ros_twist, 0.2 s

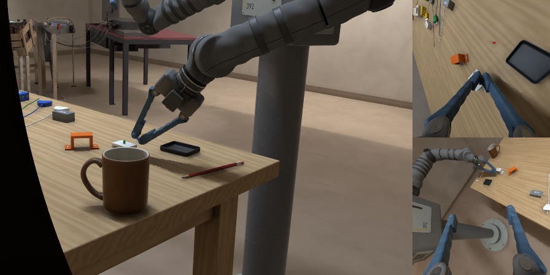R 398 -223 1139, 1 80 -60, 84 -33 -43, 124. L 590 223 850, 36 -53 -76, -62 47 -62, 4. Camera 1085 1230 1169, -53 -80 -27, -84 54 5

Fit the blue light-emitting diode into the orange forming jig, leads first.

right_twist: {linear: {x: 0.000, y: 0.000, z: 0.000}, angular: {x: 0.00, y: 0.00, z: 0.00}}
right_gripper: {position: 0.124}
left_twist: {linear: {x: 0.043, y: -0.050, z: 0.019}, angular: {x: 0.15, y: 0.21, z: 0.20}}
left_gripper: {position: 0.004}
